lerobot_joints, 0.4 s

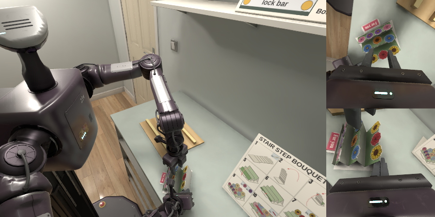R joints 58 55 -101 102 -4 -3 31, 501 -74 25, 45 68 -58, 88 -23 41, 0. L joints 98 9 -111 91 -71 3 128, 465 -2 97, 7 3 -100, 70 71 7, 39. Torso joints 785. Base. Camera 416 -489 787, 0 81 -59, 100 -3 -4
{"right_j1.pos": 57.9, "right_j2.pos": 55.2, "right_j3.pos": -100.7, "right_j4.pos": 102.3, "right_j5.pos": -3.7, "right_j6.pos": -2.6, "right_j7.pos": 30.6, "right_grip.pos": 0, "left_j1.pos": 97.5, "left_j2.pos": 8.6, "left_j3.pos": -111.4, "left_j4.pos": 90.7, "left_j5.pos": -70.5, "left_j6.pos": 2.9, "left_j7.pos": 127.6, "left_grip.pos": 35, "t1.pos": 784.9, "forward.pos": 0.0, "left.pos": 0.0, "turn_left.pos": 0.0}

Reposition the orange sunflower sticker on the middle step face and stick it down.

{"right_j1.pos": 58.1, "right_j2.pos": 54.9, "right_j3.pos": -100.8, "right_j4.pos": 102.0, "right_j5.pos": -4.4, "right_j6.pos": -2.9, "right_j7.pos": 30.6, "right_grip.pos": 0, "left_j1.pos": 93.3, "left_j2.pos": 9.7, "left_j3.pos": -110.3, "left_j4.pos": 88.5, "left_j5.pos": -70.9, "left_j6.pos": 4.6, "left_j7.pos": 149.7, "left_grip.pos": 35, "t1.pos": 786.2, "forward.pos": 0.0, "left.pos": 0.0, "turn_left.pos": 0.0}
